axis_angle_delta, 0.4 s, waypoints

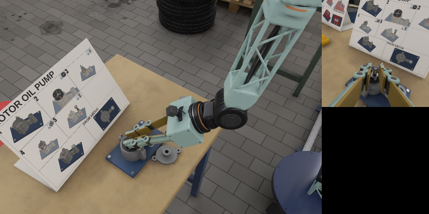R 633 -697 91, 41 -71 -58, -86 -50 0, 22. Camera 978 -331 862, -51 -37 -77, -60 80 0

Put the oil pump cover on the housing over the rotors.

position: -1.1 1.7 2.1; rotation: -0.01 -0.01 1.00 0.5; gripper: 5.5
